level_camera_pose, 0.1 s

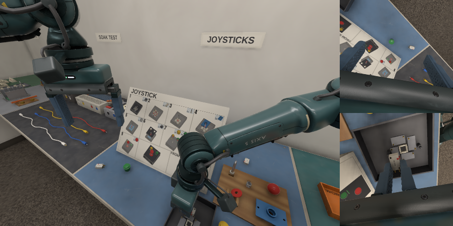R 48 412 188, 0 100 -1, -50 -1 -87, 16. L -175 173 259, 0 100 0, -100 0 0, 110. Base. Camera 472, 0 51 86, 100 0 0
R512603297500600499450499413016 L456543315500600500400500500110 B500500500

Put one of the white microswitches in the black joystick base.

R512604297500600499450499414012
